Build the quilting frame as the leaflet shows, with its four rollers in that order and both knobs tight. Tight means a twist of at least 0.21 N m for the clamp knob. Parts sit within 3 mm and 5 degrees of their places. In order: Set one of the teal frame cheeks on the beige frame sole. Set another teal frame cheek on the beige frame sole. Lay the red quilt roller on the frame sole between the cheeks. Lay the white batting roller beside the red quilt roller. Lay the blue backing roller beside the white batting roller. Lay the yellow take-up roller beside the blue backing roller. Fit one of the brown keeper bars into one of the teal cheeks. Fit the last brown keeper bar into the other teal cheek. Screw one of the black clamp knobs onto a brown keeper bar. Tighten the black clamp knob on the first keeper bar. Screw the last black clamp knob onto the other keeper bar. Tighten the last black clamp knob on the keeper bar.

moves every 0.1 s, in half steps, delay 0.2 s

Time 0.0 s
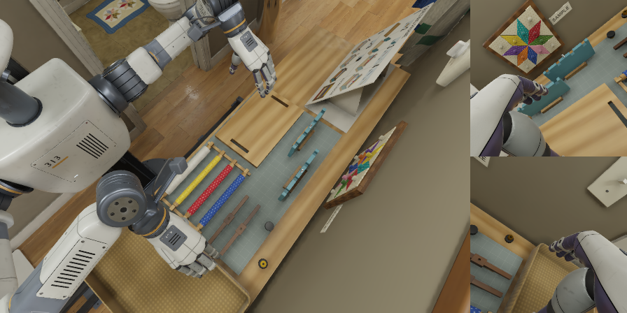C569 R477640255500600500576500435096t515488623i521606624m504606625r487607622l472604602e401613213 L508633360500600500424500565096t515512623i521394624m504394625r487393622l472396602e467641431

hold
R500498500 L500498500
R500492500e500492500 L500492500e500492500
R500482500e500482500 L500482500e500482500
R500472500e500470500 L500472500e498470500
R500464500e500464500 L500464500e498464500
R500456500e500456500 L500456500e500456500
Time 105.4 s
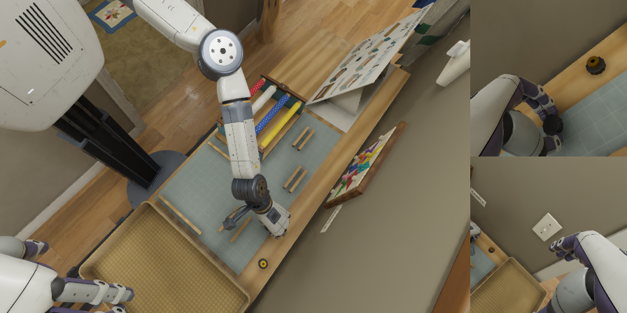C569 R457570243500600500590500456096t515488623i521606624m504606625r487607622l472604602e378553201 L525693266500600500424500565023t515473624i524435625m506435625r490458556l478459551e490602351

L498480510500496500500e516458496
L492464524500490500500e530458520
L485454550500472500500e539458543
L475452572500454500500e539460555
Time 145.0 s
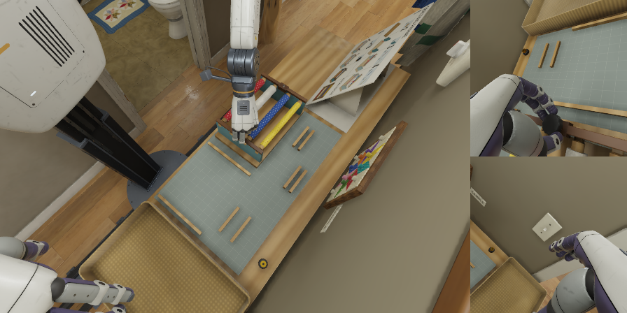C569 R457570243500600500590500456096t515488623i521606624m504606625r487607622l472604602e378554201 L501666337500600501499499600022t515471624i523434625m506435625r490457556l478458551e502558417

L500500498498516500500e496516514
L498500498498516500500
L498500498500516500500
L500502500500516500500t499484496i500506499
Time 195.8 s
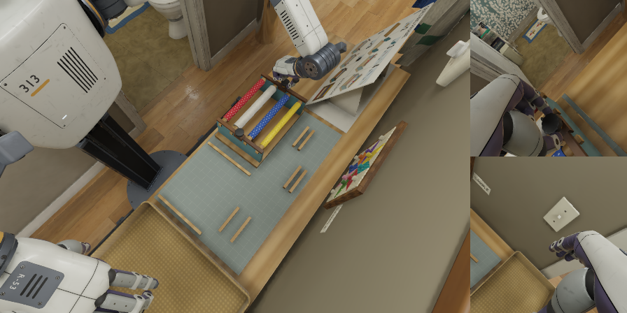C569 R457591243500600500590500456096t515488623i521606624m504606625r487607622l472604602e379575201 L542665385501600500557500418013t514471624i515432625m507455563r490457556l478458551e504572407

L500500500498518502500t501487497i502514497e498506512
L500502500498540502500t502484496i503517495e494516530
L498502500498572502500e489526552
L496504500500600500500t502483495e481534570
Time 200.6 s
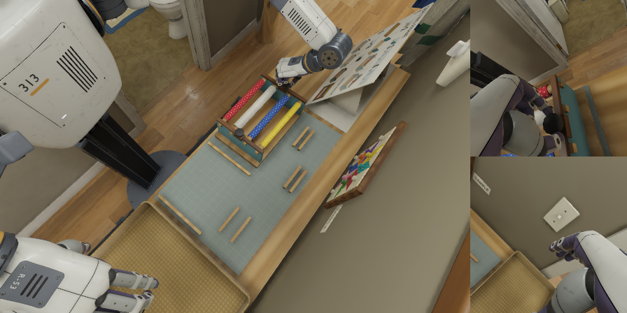C569 R457591243500600500590500456096t515488623i521606624m504606625r487607622l472604602e378575201 L541665385499600500592500460016t516473625i515431625m507455563r490457556l478458551e503586413

L500500502500396500500i500496500m500500506r500503504l501502505
L500500504500384500500m500500506r500501506l500501503e477508560
L500500504500382500500m500500505r500501504l501503504
L500500500500380500500m500501505l501502503
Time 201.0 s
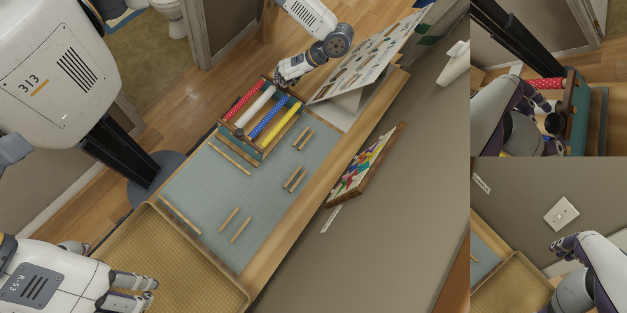C569 R457591243500600500590500456096t515488623i521606624m504606625r487607622l472604602e378575201 L542665384500600500600500506027t516481625i515424625m507456567r490459559l478459553e502588418

L498500500498382500500t499500500r500500502l501501503e443492595
L498500500498382500500r500500502
L498498502500382498500r500500502
L498498502500386498500r500500502l500500501
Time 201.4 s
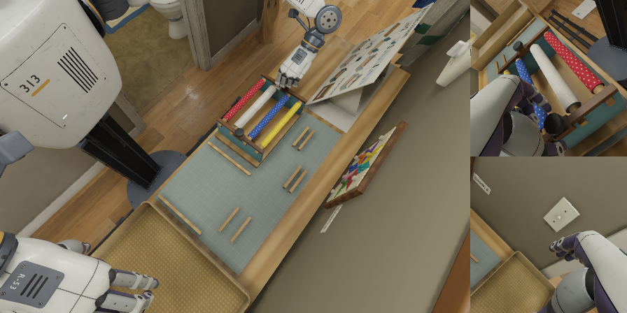C569 R457591243500600500590500456096t515488623i521606624m504606625r487607622l472604602e379575201 L542665385499600500564500577028t516483624i515424625m507456574r490460563l479462558e493588434

L500498500498392498500
Re500500500 L500500498498406498500e445492549
L500500498498424498500l500499501
L498500498500432498500
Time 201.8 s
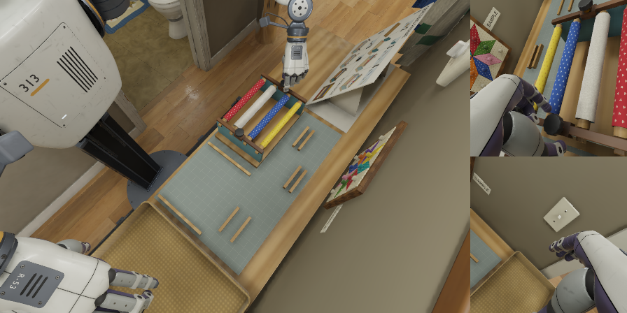C569 R457591244500600500590500456096t515488623i521606624m504606625r487607622l472604602e378575201 L542665385499600500481499598027t515482624i515424625m507456574r490460566l479462559e477586452

L498500500500434500500
L498498498500438500500
L500500498498440500500
L500500498500440500500
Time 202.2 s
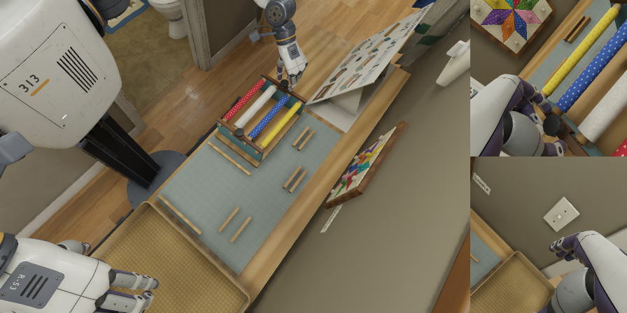C569 R457591243500600500590500456096t515488623i521606624m504606625r487607622l472604602e378575201 L541665385499600501442499582027t515482624i515424625m507456574r490460566l478461560e473586456

L500500500500436500500
L502500500500430500500e514494490
L502500500500426500500
L502500500502418498500
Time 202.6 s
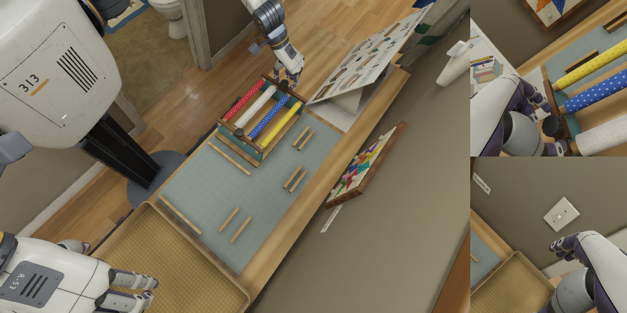C569 R457591243500600500590500456096t515488623i521606624m504606625r487607622l472604602e378575201 L541665385499600500411499546027t515482624i515424625m507456574r490460566l479461560e472586456

Re500500502 L502500500502404500500e555488453
L502500498500388500500
L504498498502382500500
L500500500502380502500e577492411
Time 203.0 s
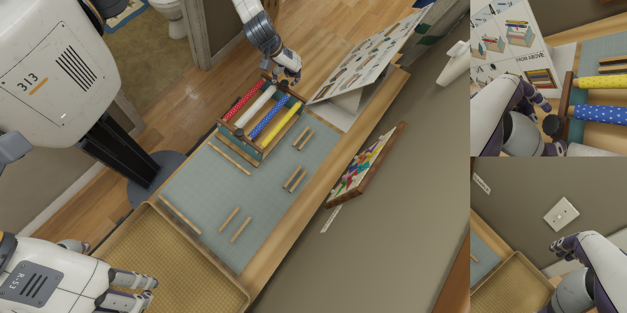C569 R457591244500600500590500456096t515488623i521606624m504606625r487607622l472604602e378575201 L541665385499600499401499486027t515482624i515424625m507456574r490460566l479461560e482584448

L500500500502380502500
L500500500502380502500e559502413
L498500498502380502500
L498500498502382502500e539514427
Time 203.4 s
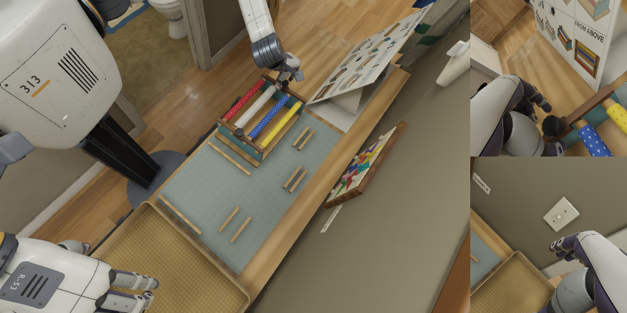C569 R457591243500600500590500456096t515488623i521606624m504606625r487607622l472604602e378575201 L542665385501600499444499417027t515482624i515424625m507456574r490460566l479461560e495584431

L498502500500382504500
L500500498500396504500
L500500500500430502500
L498502498500466502500e508494482
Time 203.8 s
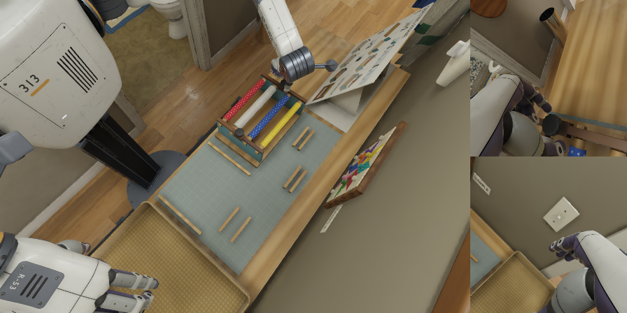C569 R457591243500600500590500456096t515488623i521606624m504606625r487607622l472604602e378575201 L542665385501600500512500401027t515482624i515424625m507456574r490460566l479461560e500586421

Re504506500 L498502498500480502500e510466476
L498500494500482502500e511442462
L496504494500484502500e513422442
L500498500500482500500e509408430
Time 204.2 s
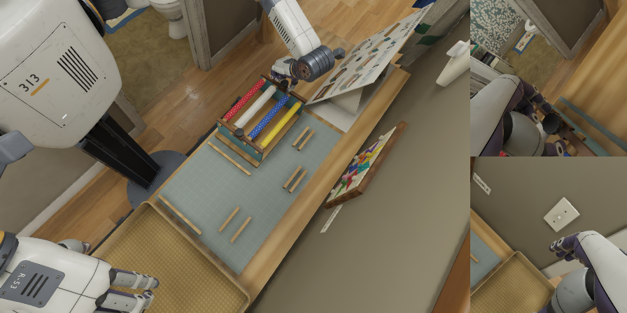C569 R457591244500600500590500456096t515488623i521606624m504606625r487607622l472604602e379575201 L541666385499600500548500412027t515482624i515424625m507456574r490460566l479461560e503582414

L506494508500486498500e503434448
hold
L500500504
L500500502
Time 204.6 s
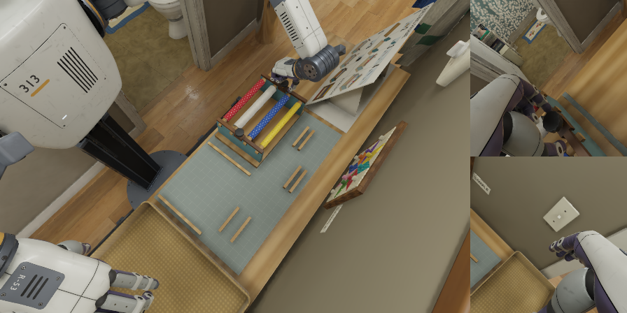C569 R457591243500600500590500456096t515488623i521606624m504606625r487607622l472604602e379575201 L542665384500600500556500417027t515482624i515424625m507456574r490460566l479461560e504570404

hold
hold
hold
L500498498
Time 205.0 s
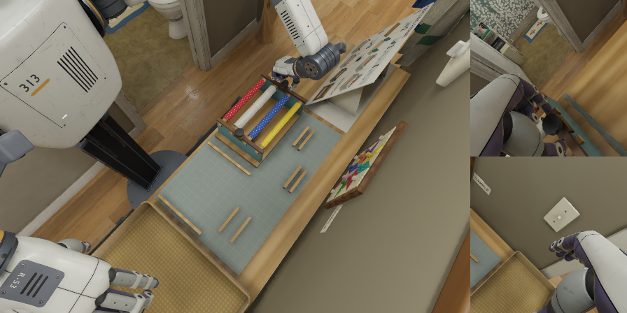C569 R457591244500600500590500456096t515488623i521606624m504606625r487607622l472604602e379575201 L542665385499600499556500417027t515482624i515424625m507456574r490460566l479461560e504570404

hold
hold
L500500500
hold
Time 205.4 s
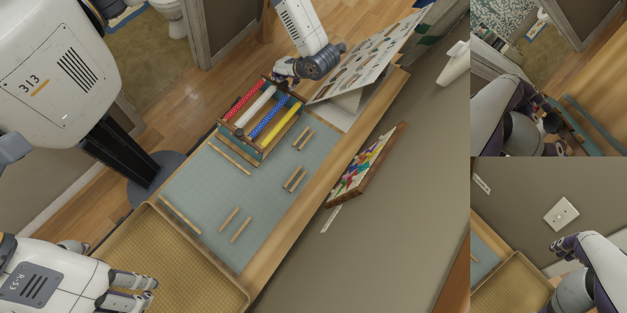C569 R457591243500600500590500456096t515488623i521606624m504606625r487607622l472604602e379575201 L542665385499600500556500417027t515482624i515424625m507456574r490460566l479461560e504570404

hold
Lt500501500i500498500m500500501
Lt500507501i501491502m499499512
Lt500517501i504480501m498491532
Lt500525499i506478500m499462546
Lt500522498i506483498m501441537
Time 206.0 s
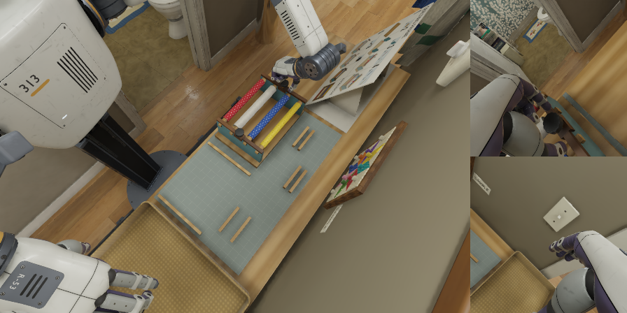C569 R457591243500600500590500456096t515488623i521606624m504606625r487607622l472604602e379575201 L542665385499600500556500417040t515490626i517414627m506456589r490460566l479461560e504570404

Lt500514497i505489497m502456518
L498508502500500500500m501460508
Lm500486499
Lm500493499
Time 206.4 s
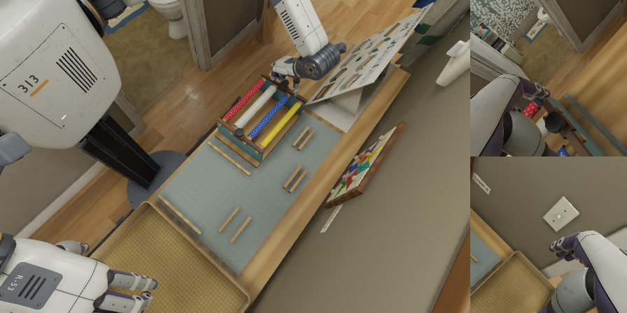C569 R457591243500600500590500456096t515488623i521606624m504606625r487607622l472604602e379575201 L541665384499600500556500417096t515512623i523399626m506403626r490460566l479461560e504570404

Lt500487502i500509500m500511500
Lt500482502m500512500
Li500509499m500511500
Lt500489500i500508499m500511500
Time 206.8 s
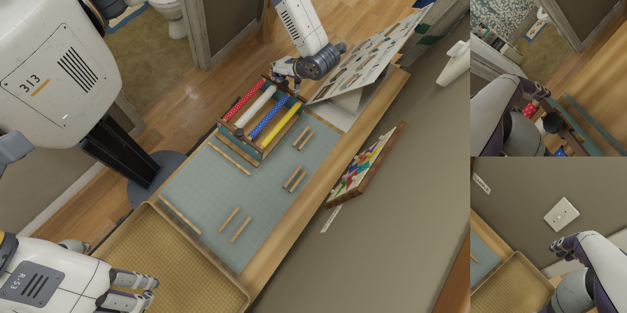C569 R457591243500600500590500456096t515488623i521606624m504606625r487607622l472604602e379575201 L542665384500600500556500417082t515501625i523406626m506403626r490460566l479461560e504570404

Lt500489500i500510500m500512500
Lt500488500i500512500m500512500
Lt500497500i500506500m500508500
Lt500497499m500502499l500500499
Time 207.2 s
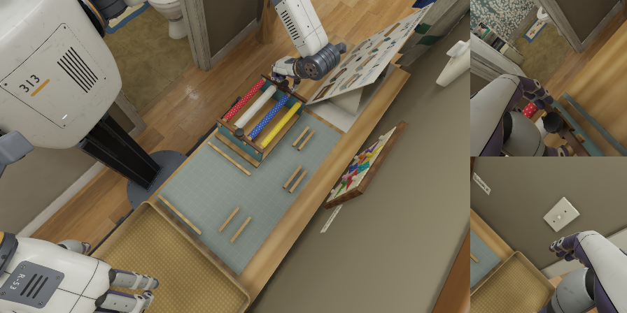C569 R457591243500600500590500456096t515488623i521606624m504606625r487607622l472604602e379575201 L542665385500600500556500417059t515489625i523416626m506415626r490460566l479461560e504570404

Lt500498500i500504500m500505500
Lt500497500
Lt500497500i500503500m500503500
Lt501489498i500506499m500506498r500500497l501500498
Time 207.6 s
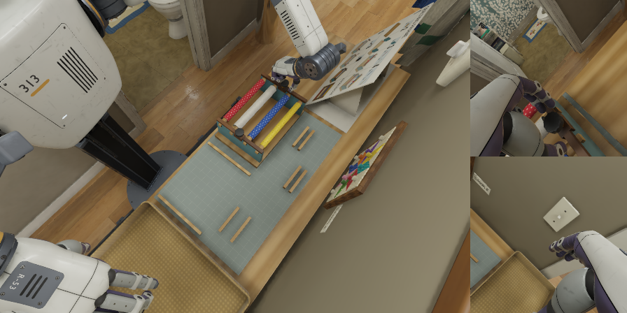C569 R457591243500600500590500456096t515488623i521606624m504606625r487607622l472604602e379575201 L542665384500600500556500417047t515484624i523422625m506422625r490460566l478461559e504570404

Lt500499500i500501500m500501500r500500501l501500500
Lt500502500r500500501
hold
Lm500499500l500500501
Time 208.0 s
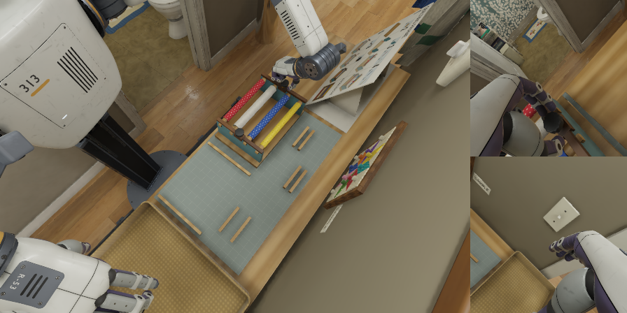C569 R457591243500600500590500456096t515488623i521606624m504606625r487607622l472604602e379575201 L542665384500600500556500417040t515480624i523426625m506425625r490460566l479461559e504570404

hold
Lt500495500i500505500m500505500
L498502502
Li500505500m500505500e500508508
L498502502t500496500i500505500m500505500
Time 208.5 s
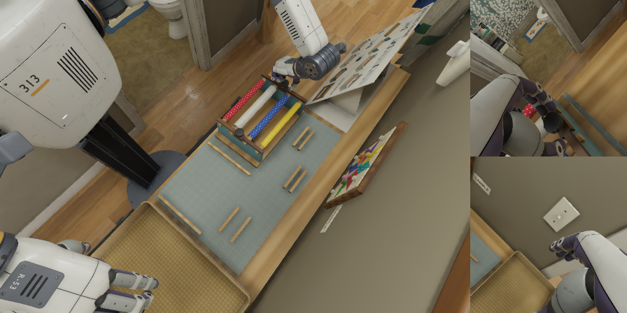C569 R457591243500600500590500456096t515488623i521606624m504606625r487607622l472604602e379575201 L542665384500600500556500417038t515480624i523427625m506427625r490460566l479461560e504570404

Li500505500m500505500
L500500500500502498500t500497500i500505500m500505500e500504506
Lt500496500i500500499m500505500e500504506
L500500498500502500500t500496500i500500499m500501499
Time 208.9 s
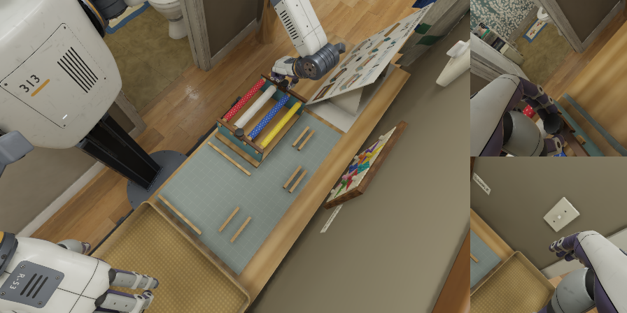C569 R457591243500600500590500456096t515488623i521606624m504606625r487607622l472604602e379575201 L541665385500600500556500417027t515475624i523433626m506433625r490460566l479461560e504571405

L500500498500502500500t500496500m500500499e502510504
L500502498500510500500t500496499i500505500m500504499r500500499l500500499e500512510
L500500500500520500500t501490497i499509498m500509497r500500497l500500497e498508514
L500500500500542500500t501485495i499511497m500511496e496512524
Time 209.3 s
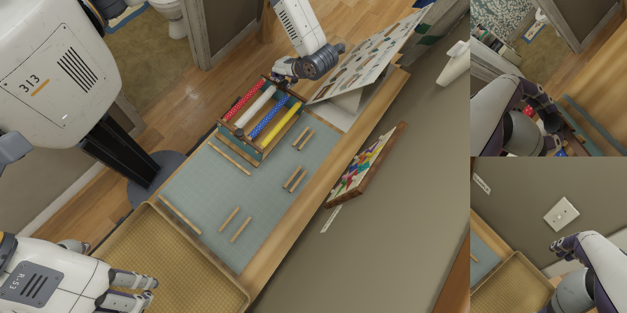C569 R457591243500600500590500456096t515488623i521606624m504606625r487607622l472604602e379576201 L541665385500600500554500416024t515472624i524432625m506434625r490460566l479461560e504572407

L500502500500568500500r500500497l501500497e491518542
L500502500500594500500t500487496i499508498m500508497r500500497l501499498e481536570
L502502498500612500500t500486496i499509498r500500497l501499498e471542586
L504500500500620498500t500485496m499509497r500500497l500500498e463540591
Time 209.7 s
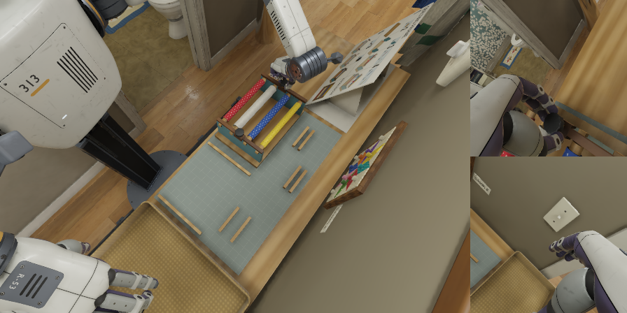C569 R457591243500600500590500456096t515488623i521606624m504606625r487607622l472604602e379575201 L541665385499600500512500401022t516471624i524434625m506436625r490460562l479460556e502576416

L502500498500622498500r500500497l500500498e453530593
L502500498500622498500t502485496i498509498l500500498
L502502496498622500500r500499497l500499498
L502502496498624500500e421520599
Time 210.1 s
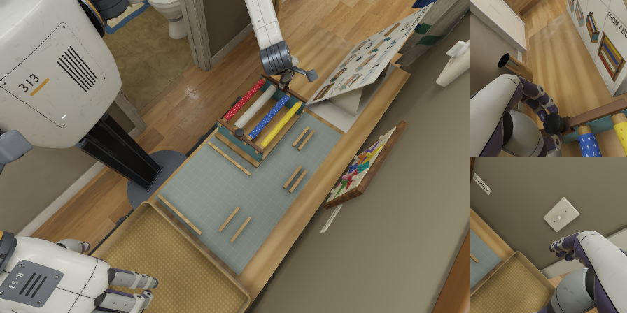C569 R457591244500600500590500456096t515488623i521606624m504606625r487607622l472604602e379575201 L541665385500600500442500418022t514472624i524435625m506436625r490460559l479460554e496581430

L500502498500622500500
L502502500500612498500t503483495i499507498m501507497r499499499l500499499
L502502500500602500500
L502502500498590500500
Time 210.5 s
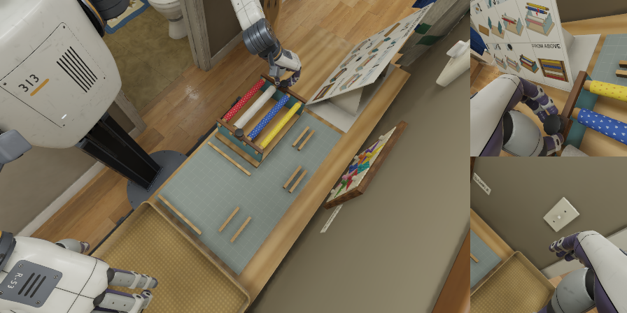C569 R457591244500600500590500456096t515488623i521606624m504606625r487607622l472604602e379575201 L541665385500600501401500489022t515473624i523435625m505437625r490459557l479459552e481585448

L502502498498576500500t501483495r500498499
L500502500498566500500
L500502500500562500500
L502502500500562500500
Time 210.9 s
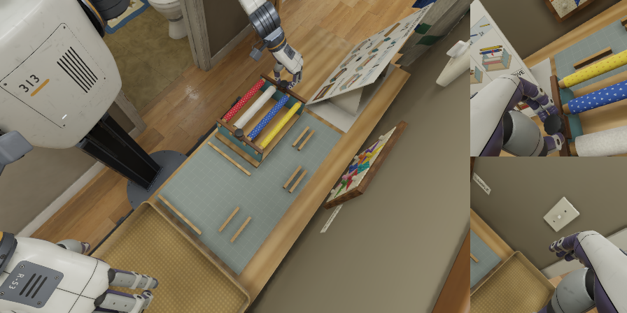C569 R457591244500600500590500456096t515488623i521606624m504606625r487607622l472604602e379575201 L541665385500600500414499552022t516473624i523435625m506437625r490457556l478458551e471587457

L502502500500562500500
L500502500500560500500
L500502500500560500500
Re500498500 L500500498500566500500e524512482
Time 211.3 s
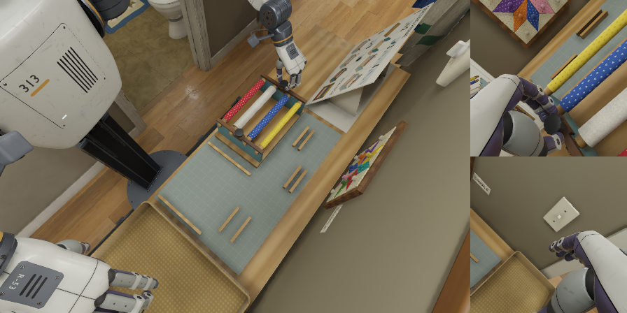C569 R457591243500600500590500456096t515488623i521606624m504606625r487607622l472604602e379575201 L541665385500600501443499582022t516472624i523435625m506437625r490457556l478458551e472587456

L500500498498580500500
L500502498498594500500
L500500500500608500500
L500500500500616500500
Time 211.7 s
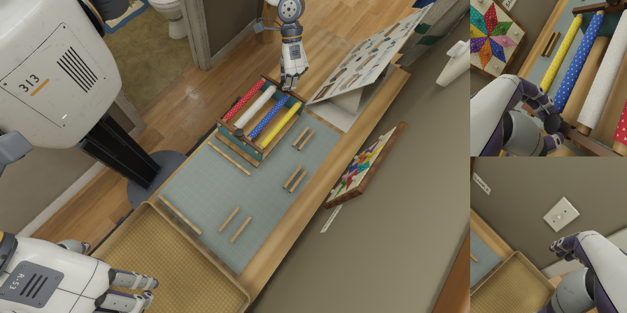C569 R457591243500600500590500456096t515488623i521606624m504606625r487607622l472604602e379575201 L541665385500600500485500599022t516472624i523434625m506436625r490457556l478458551e476588453

L500502498500622500500
L498500498500624500500
L498500500502624500500t499484495i499509498m500507498e563506405
L500500500502622500500
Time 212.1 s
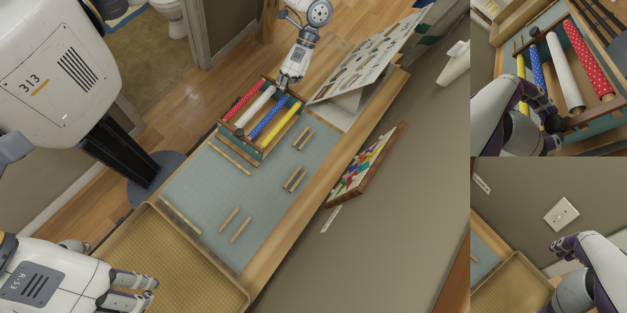C569 R457591243500600500590500456096t515488623i521606624m504606625r487607622l472604602e379575201 L541665385501600499569500572022t516472624i523434625m506436625r490457556l478458551e493593434

L500500500502622500500e541488419
L500500500502624500500
L502500502504606500500
L502500502504582500500
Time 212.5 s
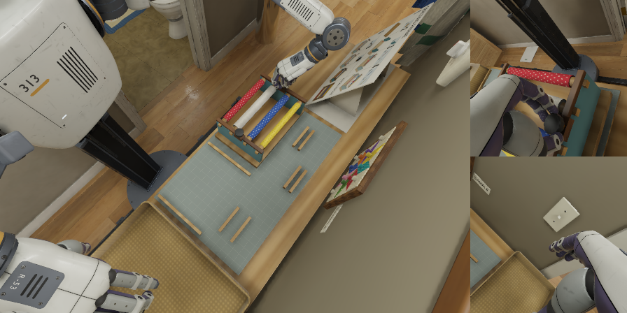C569 R457591243500600500590500456096t515488623i521606624m504606625r487607622l472604602e379575201 L541665385500600499600500506022t515472624i524434626m507436626r490457556l478458551e500592422

L502500502502550498500
Lt500486496i499508497
Lt500489497i499506498m499506498
hold
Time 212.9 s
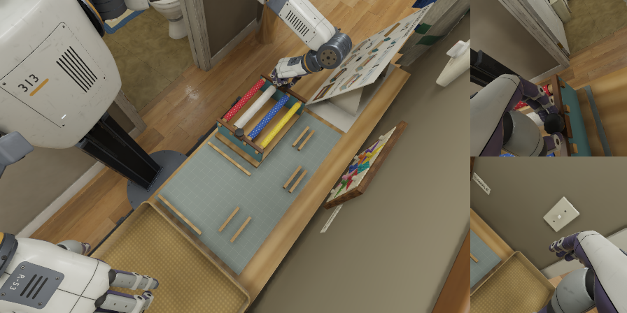C569 R457591243500600500590500456096t515488623i521606624m504606625r487607622l472604602e378575201 L541665385500600500590500457022t515472624i524434626m507436626r490457556l478458551e502591416

hold
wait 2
Le504484494
Le506474490
Le506470488
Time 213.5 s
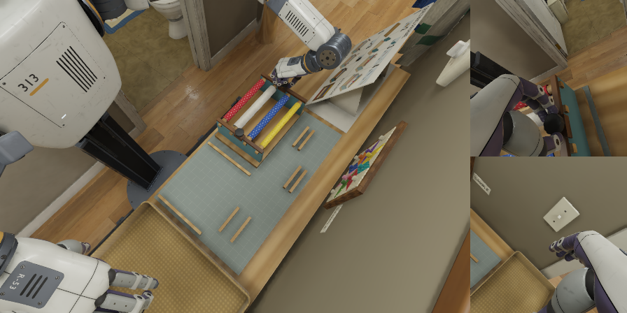C569 R457591243500600500590500456096t515488623i521606624m504606625r487607622l472604602e378575201 L541666385500600500590500457022t515472624i524434625m506436626r490457556l478458551e503590415

Re498496500 Le504474486
Lt500490498m500505498e504472486
Lt500496499i500503499m500502499
L500500500500498500500t500501500i500499500m500499500
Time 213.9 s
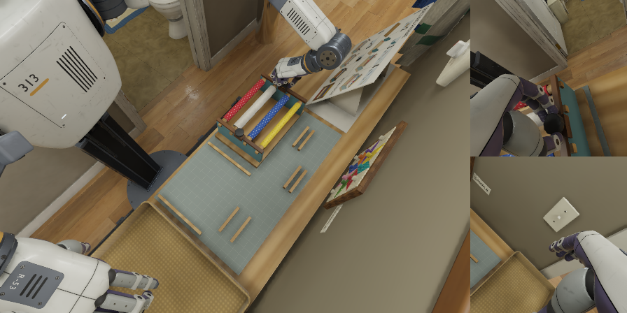C569 R457591243500600500590500456096t515488623i521606624m504606625r487607622l472604602e378575201 L541665385500600500590500457022t515472624i524434625m506436626r490457556l478458551e504584413

L502500500500486500500t500502500i500497500m500497500
L502500500500468500500t500504500i500495500m500496500
L500500500500438500500t500509500i500490500m500488500r500501502l500501501e494506514
L498502500500408500500t500508500i500493500r500502506l500500503
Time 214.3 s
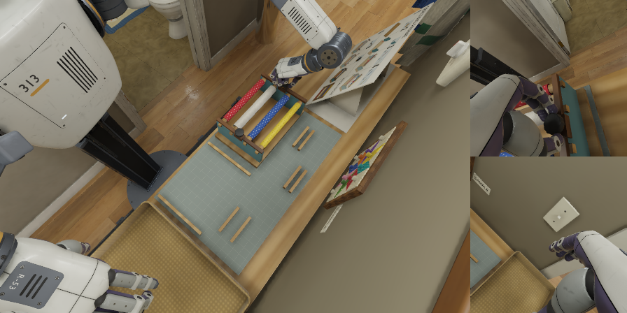C569 R457591243500600500590500456096t515488623i521606624m504606625r487607622l472604602e378575201 L541665385500600500593500463027t515474624i524432625m506433626r490457556l478458551e504584413

L500500502500390500500t500505500m500494499r500501504l500501504
L500500504498384500500r500503504l501503504
L500500502498382500500r500502504l501502505e459502587
L498500502498380500500
